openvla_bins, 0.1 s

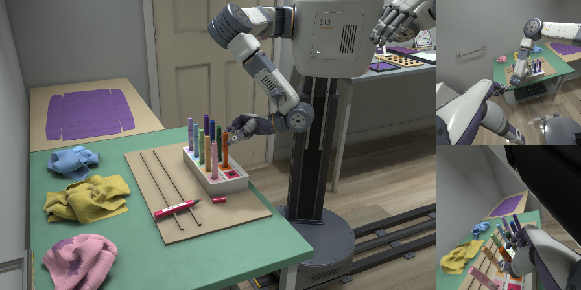R 29 -21 1160, -81 59 -3, -36 -45 82, 17, tips 15 24 125, 15 68 126, 6 44 68, -10 42 61, -22 40 55. L 459 -298 1044, -13 69 71, 85 -29 45, 96, tips 15 12 123, 21 -106 124, 4 -106 125, -13 -107 122, -28 -104 102. Base. Camera 1456, 0 -89 -45

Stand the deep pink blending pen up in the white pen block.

128 128 128 128 128 128 43 128 128 128 128 128 128 128 128 130 128 128 129 129 128 129 128 128 128 128 128 128 255 128 128 128 128 128 128 128 128 128 128 128 128 128 128 128 128 128 128
